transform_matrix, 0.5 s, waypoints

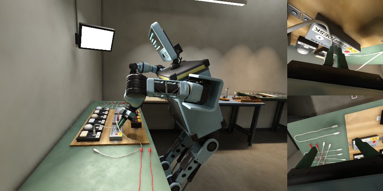R 354 -507 219, 0 0 -100, 0 100 0, 110. L 478 78 52, 56 30 -77, -48 87 -1, 10. Base. Camera 454 924 443, -15 -97 -21, -99 14 5
right matrix: -1.000 -0.001 0.001 0.354 -0.001 1.000 0.000 -0.507 -0.001 0.000 -1.000 0.219; gripper: 0.110
left matrix: -0.673 -0.484 0.559 0.478 -0.376 0.875 0.305 0.078 -0.637 -0.006 -0.771 0.052; gripper: 0.010
base: 0.000 0.000 0.000

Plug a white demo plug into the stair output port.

right matrix: -1.000 -0.001 0.000 0.354 -0.001 1.000 0.000 -0.507 0.000 0.000 -1.000 0.219
left matrix: -0.673 -0.484 0.560 0.477 -0.376 0.875 0.305 0.078 -0.637 -0.005 -0.770 0.052; gripper: 0.027
